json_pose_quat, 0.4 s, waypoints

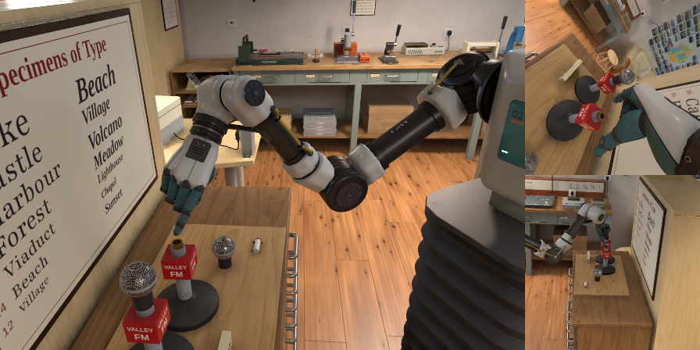R 609 -230 219, 30 -16 -94, 53 85 3, 61, tips 15 -5 124, 15 98 126, 6 44 74, -10 40 66, -21 39 59. Base. Camera 717 385 597, -35 -82 -45, -92 40 -3
{"arm": {"position": [0.609, -0.230, 0.219], "rotation": [0.169, 0.272, 0.947, -0.035], "gripper": 0.061, "thumb": [0.015, -0.005, 0.124], "index": [0.015, 0.098, 0.126], "middle": [0.006, 0.044, 0.074], "ring": [-0.010, 0.040, 0.066], "little": [-0.021, 0.039, 0.059]}, "base": [0.000, 0.000, 0.000]}

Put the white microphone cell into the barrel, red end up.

{"arm": {"position": [0.560, -0.262, 0.183], "rotation": [0.117, 0.465, 0.877, -0.002], "gripper": 0.050, "thumb": [0.015, 0.003, 0.124], "index": [0.015, 0.091, 0.126]}}
